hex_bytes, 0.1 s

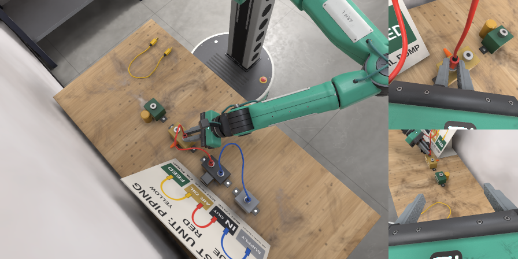R -288 615 673, 10 48 -87, -87 -39 -31, 110. L -80 859 270, -79 61 -1, -1 0 100, 15. Base. Camera 1797, -6 94 32, 100 7 0

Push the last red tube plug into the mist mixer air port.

8008008008008008000007FE802813800800800FFF800800800
